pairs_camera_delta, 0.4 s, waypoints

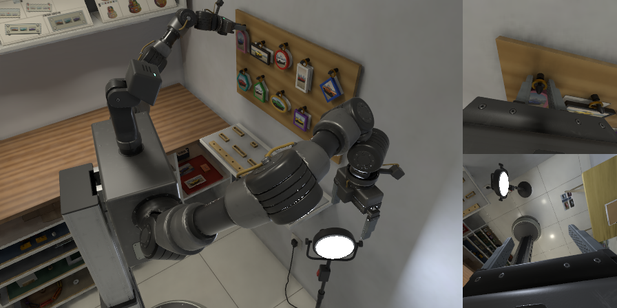R 291 152 891, 3 77 64, 37 58 -72, 110. L 44 -585 1676, 79 -9 61, 55 52 -65, 29. Base. Camera 1209, -3 -77 -63

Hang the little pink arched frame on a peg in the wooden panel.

R: position x=-1 y=+0 z=+0 | L: position x=+0 y=+2 z=+2 rotation rx=+0.0 ry=+0.0 rz=-0.1 grip=-29 | base forward=+0 left=+0 turn_left=+0.0
